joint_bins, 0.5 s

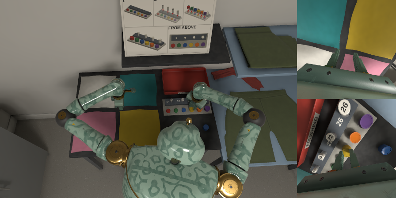R joints 123 18 -114 90 130 -85 118, 559 -69 58, 1 0 -100, -45 -89 0, 19. L joints 111 78 -89 124 132 -115 12, 439 356 97, 0 0 -100, -95 -31 0, 43. Torso joints 170. Base. Camera -35 61 1197, 45 12 -89, 26 -96 0

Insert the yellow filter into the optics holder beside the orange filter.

123 128 126 128 122 132 128 44 128 128 128 128 128 128 128 99 128 128 128 128
